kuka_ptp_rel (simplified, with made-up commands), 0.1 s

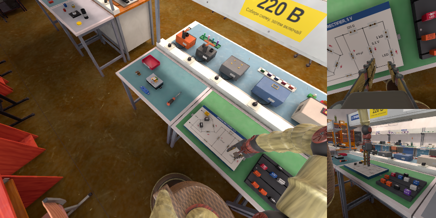R joints -13 26 38 102 2 15 16, 482 109 108, -1 1 -100, -10 -100 -1, 40. Torso joints 383. Base. Camera 15 245 1054, 26 37 -89, 82 -57 0

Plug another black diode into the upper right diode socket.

PTP_REL {A1 2.54, A2 -0.23, A3 0.14, A4 0.28, A5 -0.84, A6 -0.15, A7 2.51}
